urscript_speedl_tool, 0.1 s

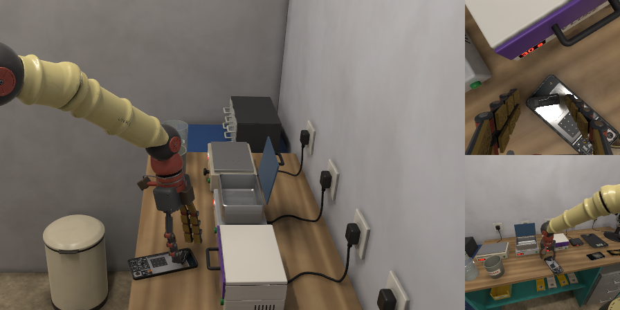R -75 775 1042, 19 98 -5, -40 3 -91, 74. Camera 811, 2 45 89, 100 -6 0

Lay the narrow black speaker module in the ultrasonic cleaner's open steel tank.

speedl(in_tool([-0.010, -0.010, 0.027, 0.01, -0.02, -0.31]), a=5)
rq_move(111)
